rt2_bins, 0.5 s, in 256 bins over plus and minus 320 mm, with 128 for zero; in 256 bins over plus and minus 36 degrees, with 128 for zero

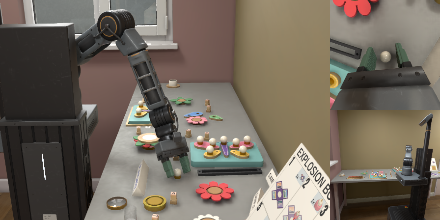R -214 -435 27, -48 -28 -83, -49 87 0, 50. Base. Camera -1394 -434 612, 95 3 -30, 3 -100 -2

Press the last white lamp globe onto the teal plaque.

0 128 128 128 128 128 128 212 128 128 128
